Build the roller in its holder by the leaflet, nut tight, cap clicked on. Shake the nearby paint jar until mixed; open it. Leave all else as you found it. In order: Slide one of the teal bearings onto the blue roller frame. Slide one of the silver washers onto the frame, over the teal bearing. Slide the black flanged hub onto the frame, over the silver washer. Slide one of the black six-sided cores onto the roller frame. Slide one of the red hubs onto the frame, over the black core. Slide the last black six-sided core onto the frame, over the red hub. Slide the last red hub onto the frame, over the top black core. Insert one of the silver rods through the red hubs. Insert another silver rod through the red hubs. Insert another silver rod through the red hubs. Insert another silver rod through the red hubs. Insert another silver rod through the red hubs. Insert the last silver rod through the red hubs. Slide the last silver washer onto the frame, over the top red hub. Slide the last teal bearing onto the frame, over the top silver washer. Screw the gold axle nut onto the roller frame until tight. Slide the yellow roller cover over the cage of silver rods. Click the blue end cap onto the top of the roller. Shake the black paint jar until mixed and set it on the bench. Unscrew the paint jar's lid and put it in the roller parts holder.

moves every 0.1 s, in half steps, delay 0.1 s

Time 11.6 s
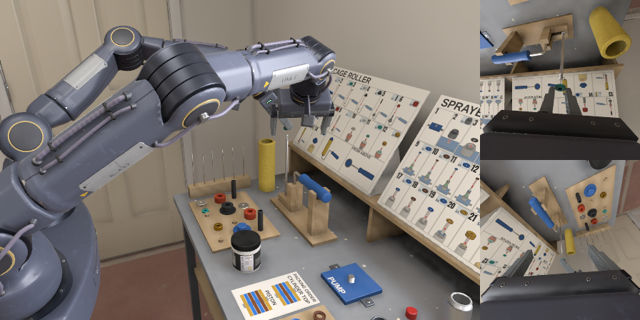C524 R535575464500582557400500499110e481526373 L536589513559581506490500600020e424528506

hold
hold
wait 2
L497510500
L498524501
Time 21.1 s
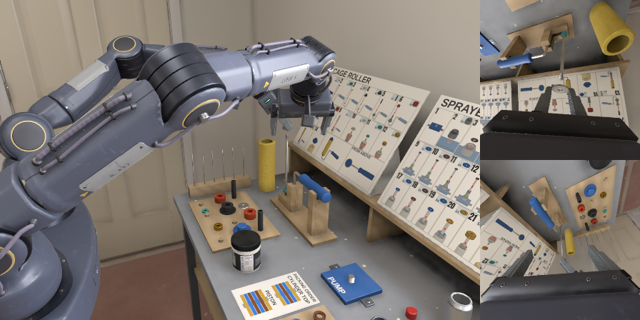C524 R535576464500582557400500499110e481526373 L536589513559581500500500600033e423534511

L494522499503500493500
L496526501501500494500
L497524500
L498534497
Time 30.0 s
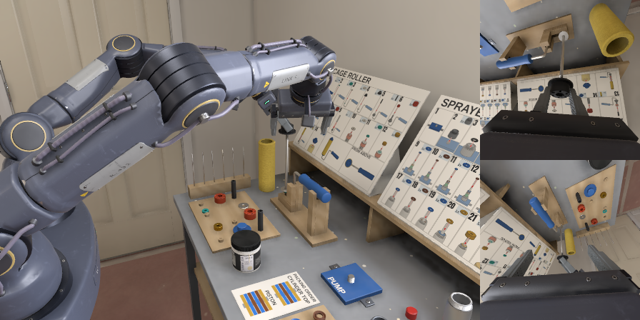C524 R535576464500582557400500499110e481526373 L536590513559581501499500600036e423534511

L499540498
L499564498
L497580500
L499590498
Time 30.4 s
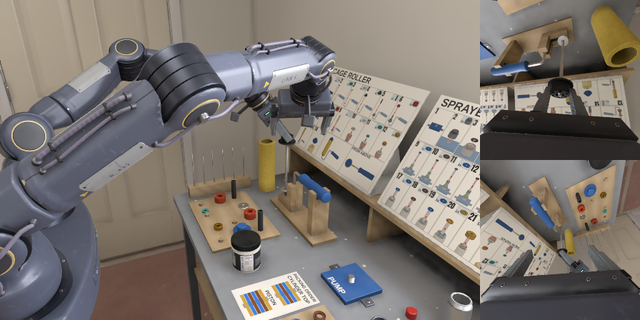C524 R535576464500582557400500499110e481526373 L536600513559581501499500600036e424537512

L499590498e519550509
L498590497
L496588498
L496586498
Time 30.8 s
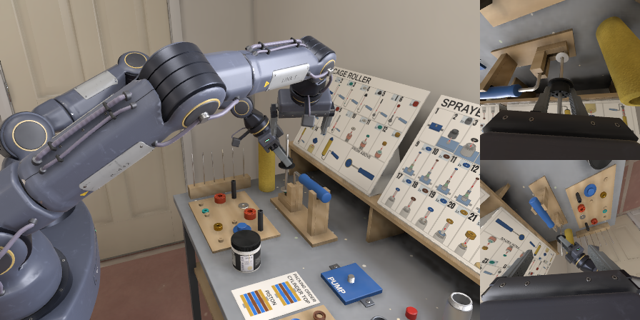C524 R535576464500582557400500499110e481526373 L536620513559581500499500600036e427546514

L499578498
L499554498
L498528497
L499510498
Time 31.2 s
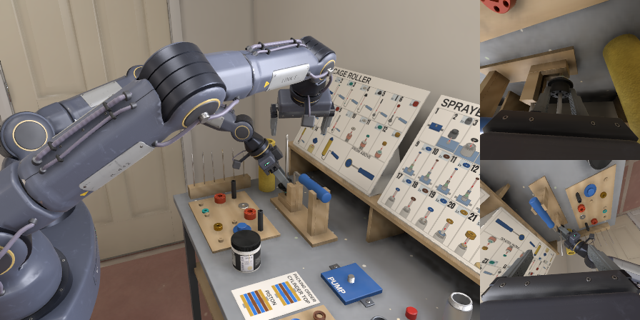C524 R535576464500582557400500499110e481526373 L536637513559581500499500600036e430555513

hold
hold
hold
L499502498500500500514
L499502498500500500508
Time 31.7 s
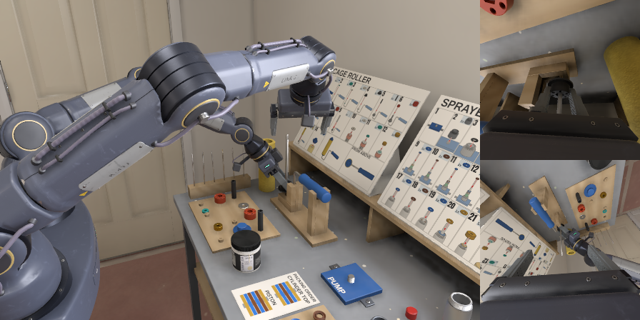C524 R535576464500582557400500499110e481526373 L536638513559580501499500600036e430556513

hold
hold
L479486495
L447464491500498500500e468444513
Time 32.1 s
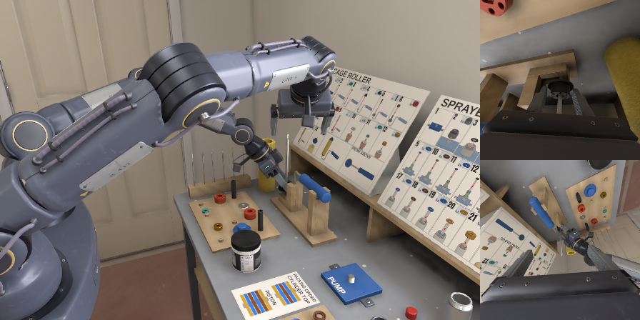C524 R535576464500582557400500499110e481526373 L536639513559580500499500600050e431556513

L434458473501490502500e474410491
L448470443501480502500e510396444
L465480422500472500500
L471486423498470501500
